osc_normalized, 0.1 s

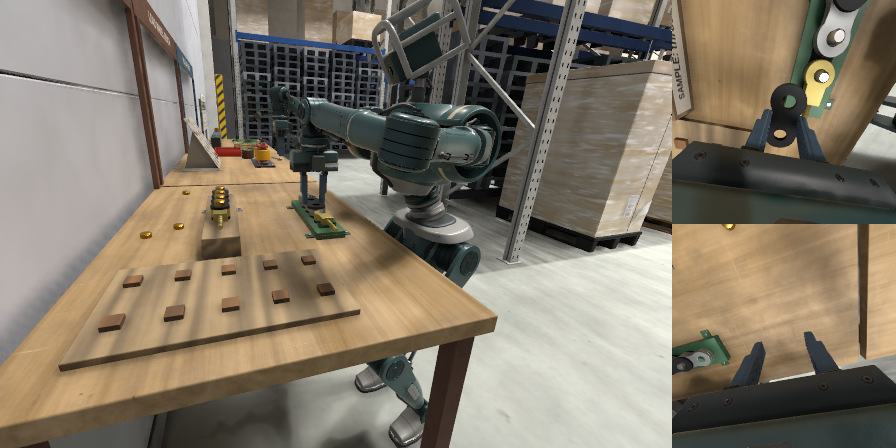R 301 -451 164, 1 1 -100, -19 -98 -1, 55. L 374 48 106, -1 0 -100, -99 14 0, 34. Base. Camera 674 741 307, -44 -83 -33, -89 46 4

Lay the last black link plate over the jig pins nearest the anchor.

[0.000, 0.000, 0.000, 0.000, 0.000, 0.000, -0.01, -0.071, -0.115, 0.014, 0.000, 0.000, 0.000, 1.00, 0.000, 0.000, 0.000]
